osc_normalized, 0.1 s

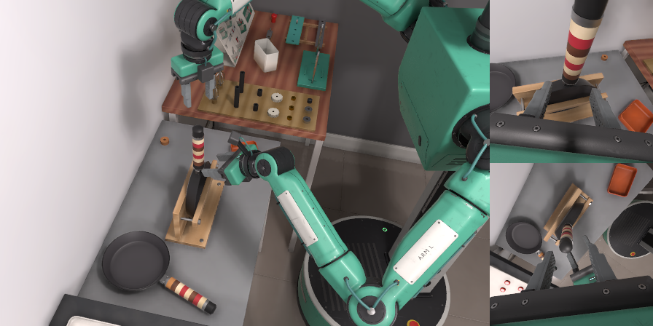R 688 -11 433, 0 0 -100, -84 -54 0, 50. L 648 44 249, 66 -48 -57, -59 -81 0, 56. Base. Camera 660 837 1145, -8 -66 -74, -100 5 6

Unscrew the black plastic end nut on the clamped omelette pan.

[0.006, 0.031, -0.019, 0.000, 0.000, -0.290, 0.10, 0.000, 0.000, 0.000, 0.000, 0.000, 0.000, -0.01, 0.000, 0.000, 0.000]
